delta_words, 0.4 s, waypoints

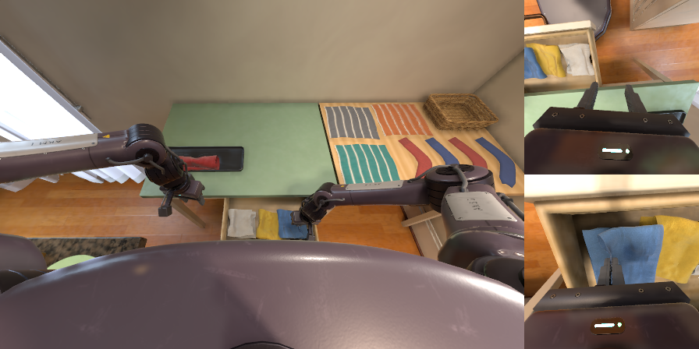R 168 803 198, -9 100 -1, -100 -9 -3, 2. L -237 573 223, 0 100 0, -99 0 17, 50. Base. Head 0 60. Camera 1506, 0 87 49, 100 0 0

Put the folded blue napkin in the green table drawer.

R right 10 down 7 away 2 ccw 1 tipleft 3 close 1 L right 0 B500500500 E500499
